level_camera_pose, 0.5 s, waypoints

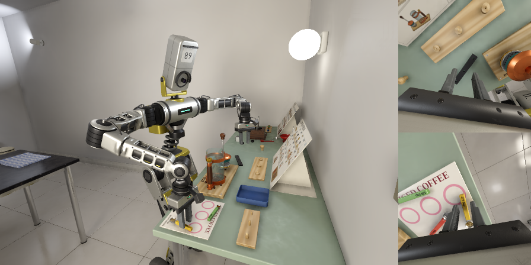R -71 481 592, 0 100 0, -57 0 -82, 26. L 257 372 1131, 0 100 0, -94 0 -33, 35. Base. Camera 1314, -1 26 97, 100 5 0
R482620398500600500443500418026 L564593533500600500406500467035 B500500500

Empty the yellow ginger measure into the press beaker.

R482624398500600501443501418023
